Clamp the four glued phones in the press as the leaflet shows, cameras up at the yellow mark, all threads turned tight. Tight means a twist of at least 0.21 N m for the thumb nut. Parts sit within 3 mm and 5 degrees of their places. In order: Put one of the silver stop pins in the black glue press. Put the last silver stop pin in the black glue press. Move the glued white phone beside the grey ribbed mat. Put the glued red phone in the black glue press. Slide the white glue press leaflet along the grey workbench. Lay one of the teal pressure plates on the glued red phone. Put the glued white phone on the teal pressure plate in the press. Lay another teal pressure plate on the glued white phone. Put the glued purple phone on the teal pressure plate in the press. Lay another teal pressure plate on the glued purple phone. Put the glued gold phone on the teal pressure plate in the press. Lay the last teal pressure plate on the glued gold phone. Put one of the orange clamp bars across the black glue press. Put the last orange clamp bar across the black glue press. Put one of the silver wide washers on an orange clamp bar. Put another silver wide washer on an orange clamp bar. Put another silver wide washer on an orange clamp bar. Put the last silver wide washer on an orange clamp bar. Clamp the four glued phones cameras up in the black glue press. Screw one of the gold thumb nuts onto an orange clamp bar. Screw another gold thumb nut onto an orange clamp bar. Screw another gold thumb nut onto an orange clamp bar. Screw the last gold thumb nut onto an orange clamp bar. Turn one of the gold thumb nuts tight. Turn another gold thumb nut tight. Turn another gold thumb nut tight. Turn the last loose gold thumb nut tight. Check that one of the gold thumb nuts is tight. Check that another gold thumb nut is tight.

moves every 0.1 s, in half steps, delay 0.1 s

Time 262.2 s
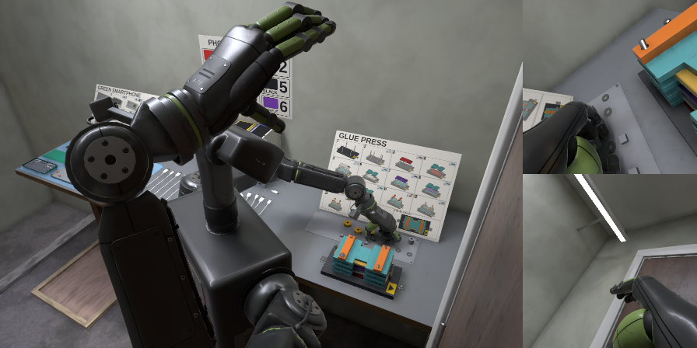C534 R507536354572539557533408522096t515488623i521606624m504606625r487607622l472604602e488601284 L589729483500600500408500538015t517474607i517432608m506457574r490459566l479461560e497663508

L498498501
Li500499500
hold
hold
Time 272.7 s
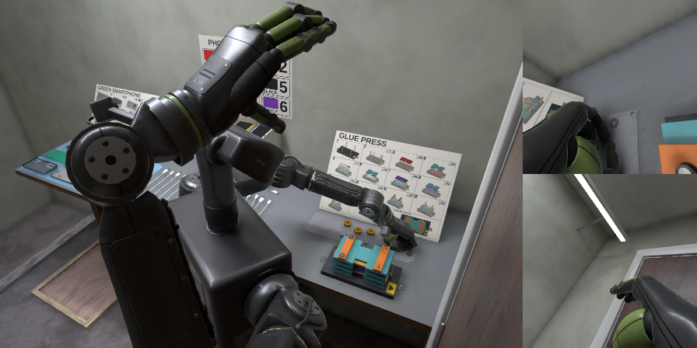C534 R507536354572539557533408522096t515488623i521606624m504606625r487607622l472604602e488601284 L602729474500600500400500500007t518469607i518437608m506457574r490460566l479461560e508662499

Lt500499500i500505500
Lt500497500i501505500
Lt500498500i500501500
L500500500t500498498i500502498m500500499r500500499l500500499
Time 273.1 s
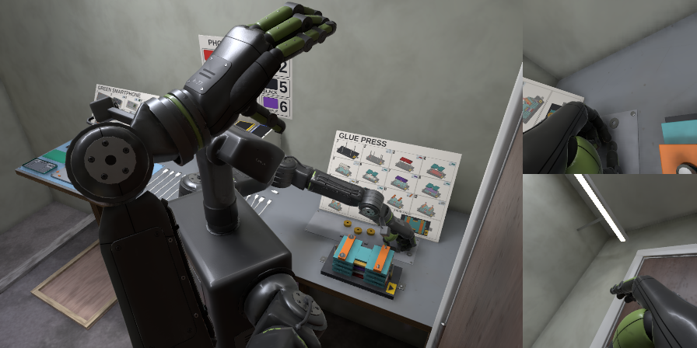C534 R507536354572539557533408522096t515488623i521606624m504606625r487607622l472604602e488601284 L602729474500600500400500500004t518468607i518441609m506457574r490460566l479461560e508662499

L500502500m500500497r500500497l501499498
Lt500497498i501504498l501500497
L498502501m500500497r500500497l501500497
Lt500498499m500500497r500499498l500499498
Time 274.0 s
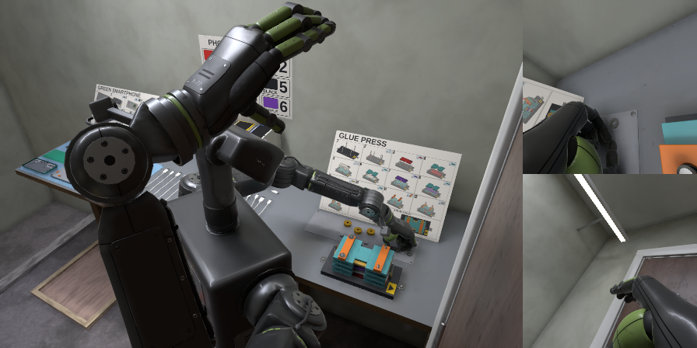C534 R507536354572539557533408522096t515488623i521606624m504606625r487607622l472604602e488601284 L602729474500600500400500500004t518468607i518441608m507457569r490459561l479460556e508662500

L501420502
L497404500
L496394495501500502500e497442513
L490398488e496440511
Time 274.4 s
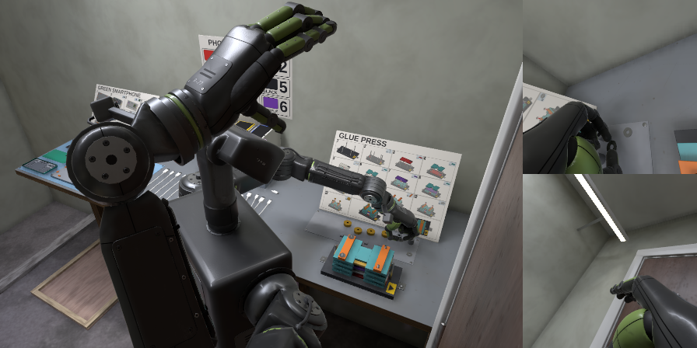C534 R507536354572540557533408522096t515488623i521606624m504606625r487607622l472604602e488601284 L602712474501600500400501500004t518468607i518441608m507457569r490459561l479460556e507652503

L467416457
L443440425498500501500
L427458407
L422466401e498476501
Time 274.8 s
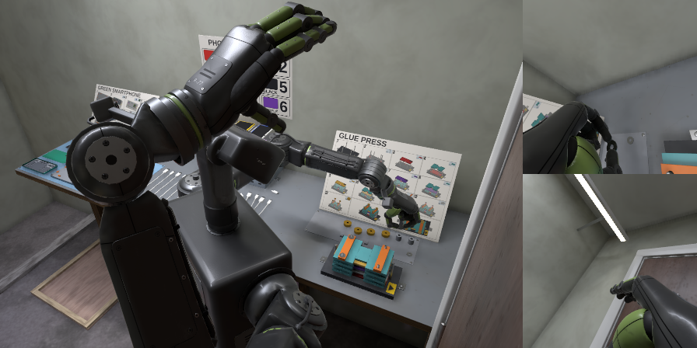C534 R507536354572540557533408522096t515488623i521606624m504606625r487607622l472604602e488601284 L593695463500600500400500500004t518468607i518441608m507457569r490459561l479460556e505644505

L420472395e508476494
L424480400e519482482
L442516421e518506485
L460554450e516530484
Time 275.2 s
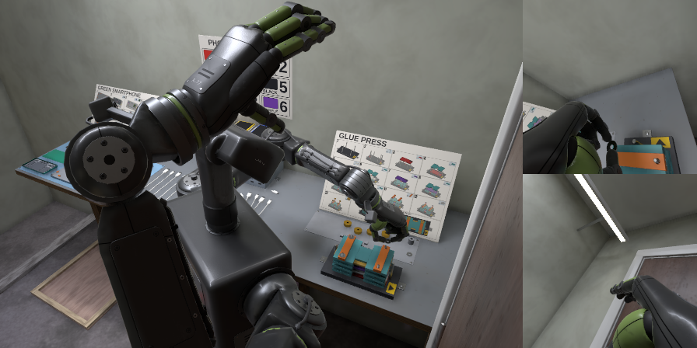C534 R507536354572539557533408522096t515488623i521606624m504606625r487607622l472604602e488602284 L577691441501600500400501500004t518468607i518441608m507457569r490459561l479460556e507642503

L481562474e511536488
L493556495e505530493
L500530503
hold
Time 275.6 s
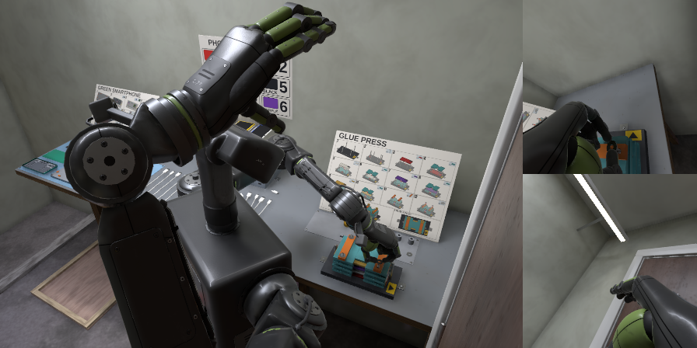C534 R507536354572539557533408522096t515488623i521606624m504606625r487607622l472604602e488601284 L573703437500600500400500500004t518468607i518441608m507457569r490459561l479460556e508648502

hold
hold
hold
L500502503
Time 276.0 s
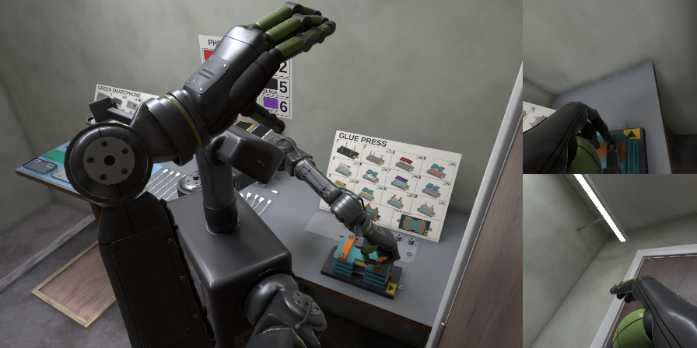C534 R507536354572539557533408522096t515488623i521606624m504606625r487607622l472604602e488601284 L573703437500600500400500500004t518468607i518441608m507457569r490459561l479460556e508648502

L499504506
hold
L498502501
L498506501
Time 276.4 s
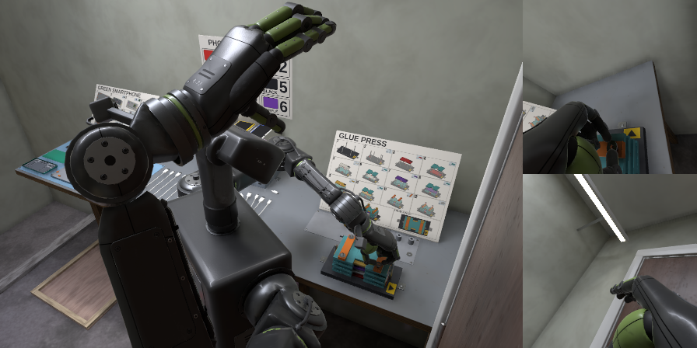C534 R507536354572539557533408522096t515488623i521606624m504606625r487607622l472604602e488601284 L573704437500600500400500500004t518468607i518441608m507457569r490459561l479460556e508648502

L498508501
L500510503
L500512503
L498498501
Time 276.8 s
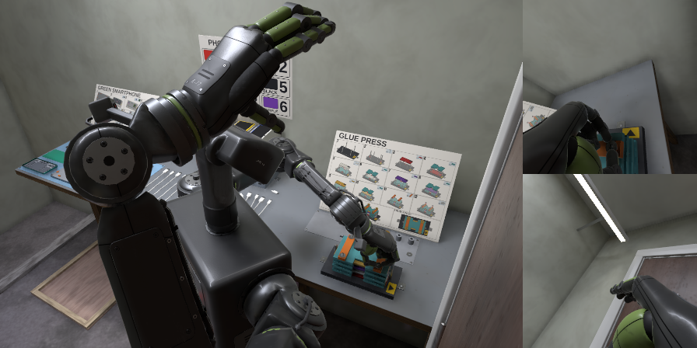C534 R507536354572539557533408522096t515488623i521606624m504606625r487607622l472604602e488601284 L574705437500600500400500500004t518468607i519442606m507457569r490459561l479460556e508649502

L498496501
hold
hold
hold
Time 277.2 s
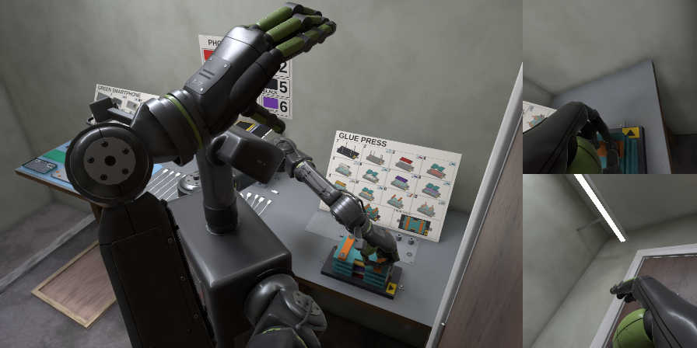C534 R507536354572539557533408522096t515488623i521606624m504606625r487607622l472604602e488601284 L573705437500600500400500500004t518468607i519442607m507457569r490459561l479460556e508649502

hold
Li500502500
L500500503t500499500i500501500
Lt500501500i500499500
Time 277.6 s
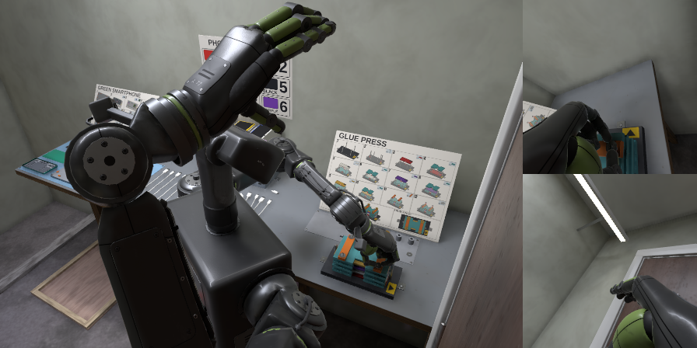C534 R507536354572539557533408522096t515488623i521606624m504606625r487607622l472604602e488601284 L573705437500600500400500500004t518468607i518442608m507457569r490459561l479460556e508649502

L500496503t500504500i500497499
L498476501t500506500i499493500
L500448503t500506500i499491500m500500503r500500502l500500502
L500422503m500500504l500501503
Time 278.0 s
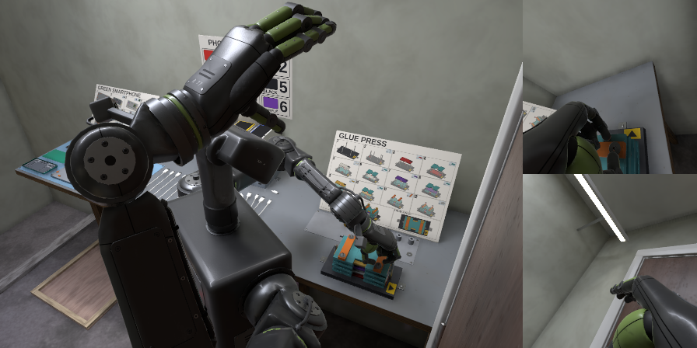C534 R507536354572539557533408522096t515488623i521606624m504606625r487607622l472604602e488601284 L573699437500600500400500500012t518474607i518435608m507457569r490459562l479460556e508646502

L506414508t499501499m500500504
L534442531r500500502l500501502e495466504
L566482560m500500502r500500502e495488504
L583518577e502510499
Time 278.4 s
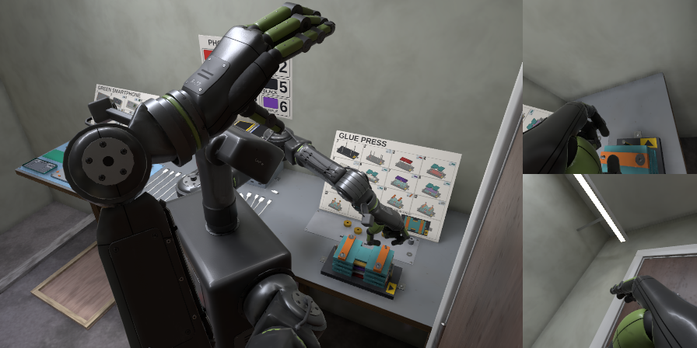C534 R507536353572539557533408522096t515488623i521606624m504606625r487607622l472604602e488601284 L581688443500600500400500500015t517475606i518432607m507457573r490459565l478461559e507639503

L588540583r500500502l501500501
L588548583
L586548582
L579558572
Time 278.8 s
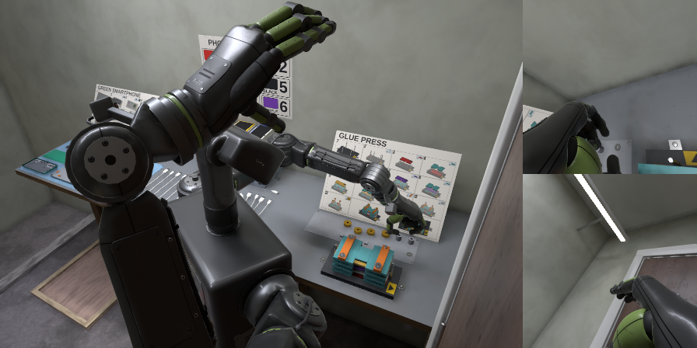C534 R507536354572540557533408522096t515488623i521606624m504606625r487607622l472604602e488601284 L600697461499600500400499500015t517475606i518432607m507457574r490459566l479461560e510646500

L567570561
L539580538e519538473
L516584516
L503572503
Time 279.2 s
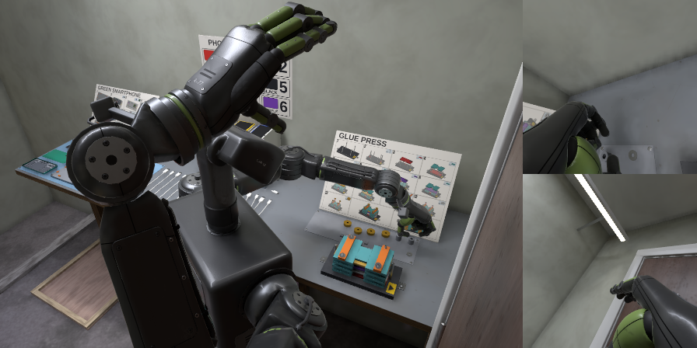C534 R507536354572540557533408522096t515488623i521606624m504606625r487607622l472604602e488601284 L609713470499600500400499500015t517475606i518432607m507457574r490459566l479461560e514654494

L497554500
L497526500
hold
hold
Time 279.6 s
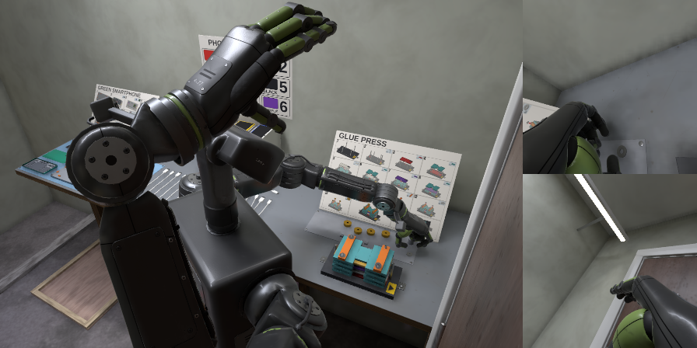C534 R507536354572539557533408522096t515488623i521606624m504606625r487607622l472604602e488601284 L609721469499600500400499500015t517475606i518432607m507457574r490459566l479461560e514659493

L498514501
L498530501
L498536501
L498530501
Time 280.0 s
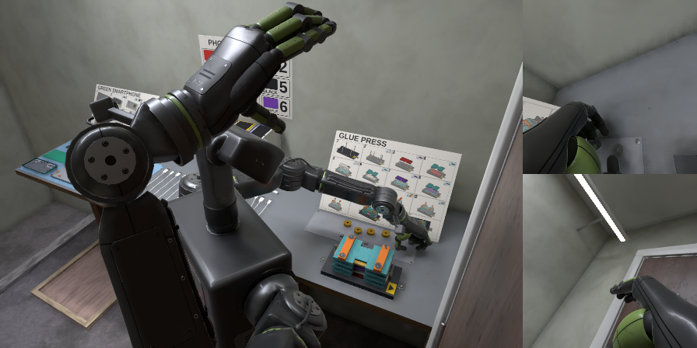C534 R507536354572539557533408522096t515488623i521606624m504606625r487607622l472604602e488601284 L609726469499600500400499500015t517475606i518432607m507457574r490459566l479461560e514662492

L498516501
hold
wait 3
L498500501
L498506501
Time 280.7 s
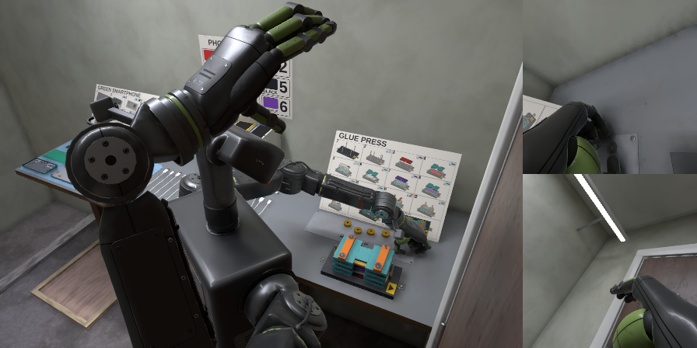C534 R507536354572539557533408522096t515488623i521606624m504606625r487607622l472604602e488601284 L609729469500600500400500500015t517475606i518432607m507457574r490459566l479461560e514663491

L498510501
L500508500
L498498501i499500501
hold
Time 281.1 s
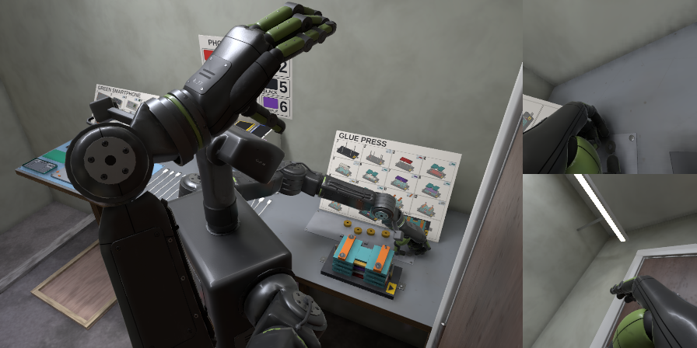C534 R507536354572539557533408522096t515488623i521606624m504606625r487607622l472604602e488601284 L609730470500600500400500500015t517475606i518432607m507457574r490459566l479461560e514664491

hold
hold
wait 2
Lt501495500i501505500
hold
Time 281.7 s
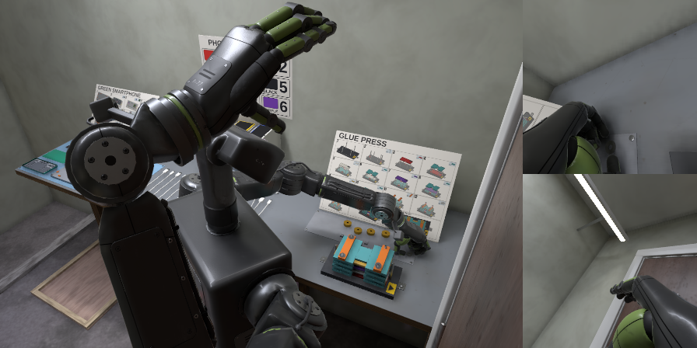C534 R507536354572539557533408522096t515488623i521606624m504606625r487607622l472604602e488601284 L609729469500600500400500500015t517475606i517433608m507457574r490459566l479461560e514664491

hold
Lt500498500i500505500
Lt500498500i500505500
hold
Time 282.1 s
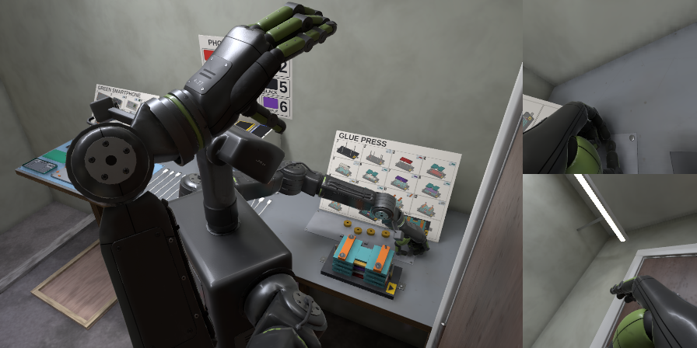C534 R507536354572539557533408522096t515488623i521606624m504606625r487607622l472604602e488601284 L609730470500600500400500500007t517469606i518439608m507457574r490459566l479461560e514664491

Lt500497500i500505500
Lt500500499i500501499r500500499
Lt500499499i500502499m500500498r500500497l500500498
Lt500498498i500503498m500500497l500500497
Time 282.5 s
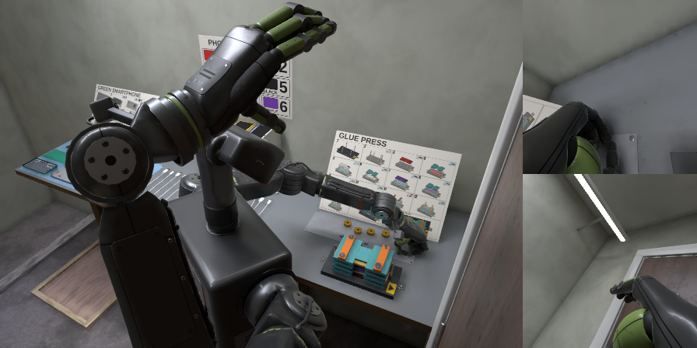C534 R507536354572539557533408522096t515488623i521606624m504606625r487607622l472604602e488601284 L609729470500600500400500500005t517469607i518441608m507457574r490459566l479461560e514664491

L498500501t500497499m500500497r500500497
Lm500500497r500500497l500500498
L500502500m500500497l500499498
Li501504499
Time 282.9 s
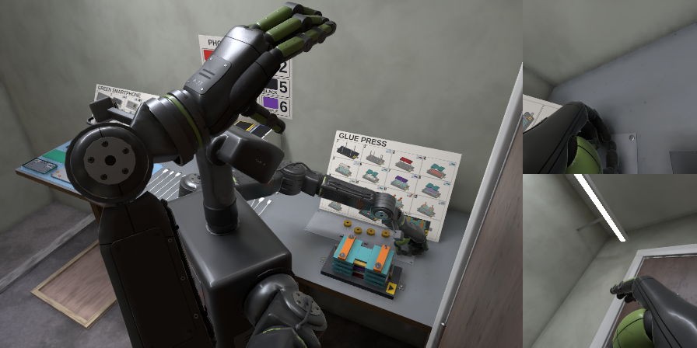C534 R507536354572539557533408522096t515488623i521606624m504606625r487607622l472604602e488601284 L609729470500600500400500500005t518468607i518440608m507457571r490459562l479461557e514664491

hold
hold
L498478501
L497454500
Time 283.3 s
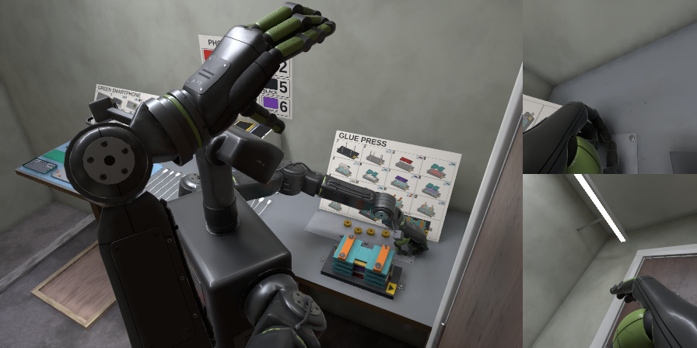C534 R507536354572539557533408522096t515488623i521606624m504606625r487607622l472604602e488601284 L609729470500600500400500500005t518468607i518440608m507457569r490459561l479460555e514663491

L498426501
L493412498
L474402488e484446531
L451404476
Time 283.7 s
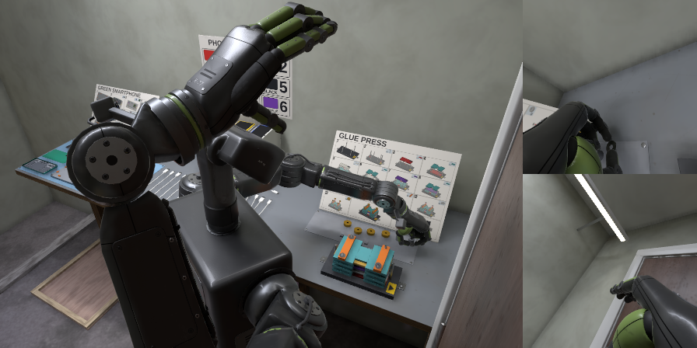C534 R507536354572540557533408522096t515488623i521606624m504606625r487607622l472604602e488601284 L608713469500600500400500500005t518468607i518440609m507457569r490459561l479460555e513654496

L431412464500500500500
L417418457
L412430454
L416450456e472468526
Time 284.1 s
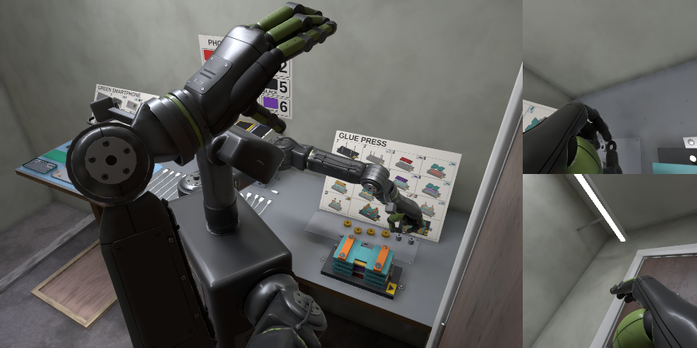C534 R507536354572539558533408522096t515488623i521606624m504606625r487607622l472604602e488601284 L593694461501600500400501500004t518468607i518440609m507457569r490459561l479460555e505645505

L444504471e483492514
L475556489
L495570497
L500552500
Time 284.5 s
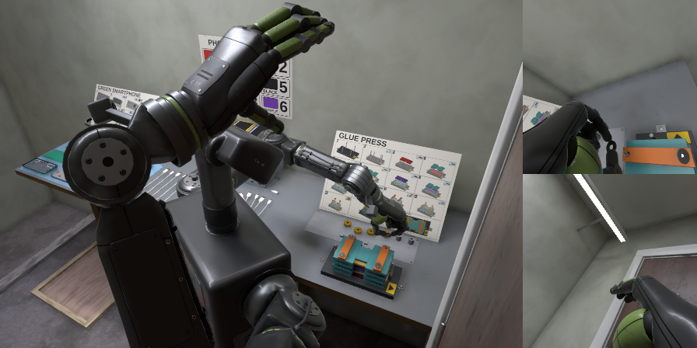C534 R507536354572539558533408522096t515488623i521606624m504606625r487607622l472604602e488601284 L583698455500600500400500500004t518468607i518440609m507457569r490459561l479460555e502648507

L501526502
L498508501
hold
hold
